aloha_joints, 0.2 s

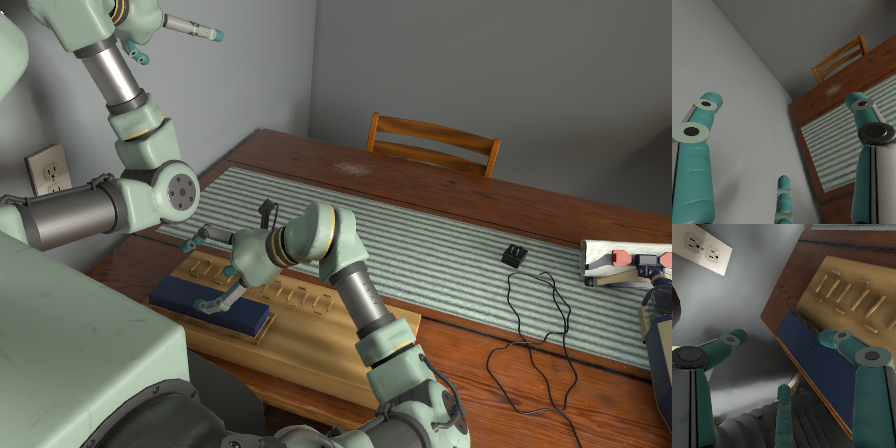R joints 51 11 -51 101 -125 88 -57, 428 144 139, -15 80 -58, 11 -57 -81, 90, tips 0 -54 147, 45 26 147, -45 27 148. L joints 73 -4 18 121 52 -158 131, 587 334 473, 93 20 -31, 18 -98 -10, 142, tips 0 82 147, 71 -41 147, -71 -41 147. Torso joints 298. Camera -61 -308 675, 76 36 -55, 48 -87 9
[1.278, -0.063, 0.306, 2.109, 0.914, -2.762, 2.284, 1.00, 0.000, 0.082, 0.147, 0.071, -0.041, 0.147, -0.071, -0.041, 0.147, 0.895, 0.188, -0.883, 1.766, -2.179, 1.538, -0.987, 0.63, 0.000, -0.054, 0.147, 0.045, 0.026, 0.147, -0.045, 0.027, 0.148, 0.298]

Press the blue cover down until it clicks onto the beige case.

[1.278, -0.063, 0.306, 2.110, 0.914, -2.763, 2.284, 1.00, 0.000, 0.082, 0.147, 0.071, -0.041, 0.147, -0.071, -0.041, 0.147, 0.939, 0.255, -0.837, 1.889, -2.139, 1.600, -0.914, 0.96, 0.000, -0.078, 0.147, 0.068, 0.039, 0.146, -0.068, 0.040, 0.147, 0.298]
